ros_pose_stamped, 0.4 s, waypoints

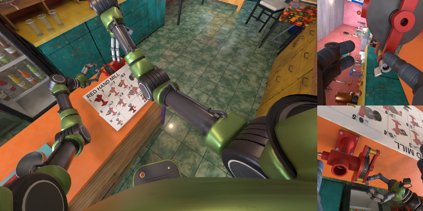R 721 50 350, -9 8 -99, -93 34 11, 126, tips 0 -75 146, 12 74 147, -12 74 147. L 786 239 198, 66 -75 0, -13 -11 -98, 38, tips 0 26 145, 12 -29 147, -12 -29 146. Base. Camera 99 -14 782, 49 -12 -87, -23 -97 0
right_pose: {position: {x: 0.7208, y: 0.0498, z: 0.3497}, orientation: {x: 0.570, y: -0.819, z: -0.060, w: 0.013}}
right_gripper: {position: 0.1261}
right_thumb: {thumb_x: 0.0000, thumb_y: -0.0749, thumb_z: 0.1456}
right_index: {index_x: 0.0115, index_y: 0.0736, index_z: 0.1467}
right_middle: {middle_x: -0.0115, middle_y: 0.0736, middle_z: 0.1467}
left_pose: {position: {x: 0.7857, y: 0.2390, z: 0.1977}, orientation: {x: -0.307, y: 0.638, z: -0.680, w: 0.189}}
left_gripper: {position: 0.0378}
left_thumb: {thumb_x: 0.0000, thumb_y: 0.0261, thumb_z: 0.1449}
left_index: {index_x: 0.0115, index_y: -0.0286, index_z: 0.1466}
left_middle: {middle_x: -0.0115, middle_y: -0.0290, middle_z: 0.1462}
base: {forward: 0.0000, left: 0.0000, turn_left: 0.000}

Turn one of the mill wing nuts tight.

right_pose: {position: {x: 0.7225, y: 0.0505, z: 0.3487}, orientation: {x: 0.570, y: -0.819, z: -0.060, w: 0.013}}
left_pose: {position: {x: 0.8146, y: 0.2626, z: 0.1924}, orientation: {x: -0.309, y: 0.637, z: -0.681, w: 0.187}}
left_gripper: {position: 0.0429}
left_thumb: {thumb_x: 0.0000, thumb_y: 0.0314, thumb_z: 0.1461}
left_index: {index_x: 0.0115, index_y: -0.0282, index_z: 0.1468}
left_middle: {middle_x: -0.0115, middle_y: -0.0292, middle_z: 0.1463}
base: {forward: -0.0001, left: -0.0001, turn_left: 0.000}
